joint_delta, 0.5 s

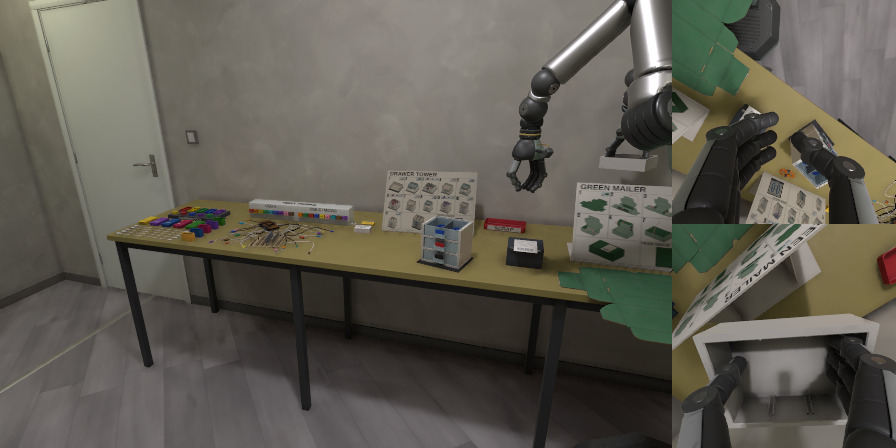R joints 119 22 -129 74 -75 33 108, 626 -233 335, -5 -3 -100, 88 47 -6, 94, tips 0 -54 148, 23 58 148, 0 58 148, -23 58 148. L joints 152 -16 146 133 30 26 80, 398 332 334, 0 1 -100, -1 100 1, 15, tips 0 17 144, 23 -15 146, 0 -16 146, -23 -15 146. Torso joints 836. Base. Camera -744 1079 659, 94 -12 -32, -15 -99 -4

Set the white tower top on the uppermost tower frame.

R501500504505502495508518t500488497i500506498m500506498r500507499 L496506495497500500494501t500500500i500500500m500500500r500499500 B501529508
